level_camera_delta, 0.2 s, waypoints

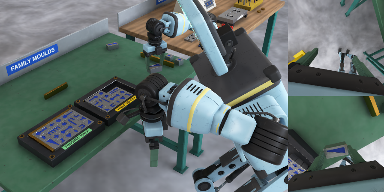R 53 892 1550, 0 100 0, 86 0 50, 72. L 20 721 763, 0 100 0, -12 0 99, 110. Base. Camera 997, 0 57 82, 100 0 0

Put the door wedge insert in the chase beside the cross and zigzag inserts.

R475499475500456500490 L500500500 B500500500
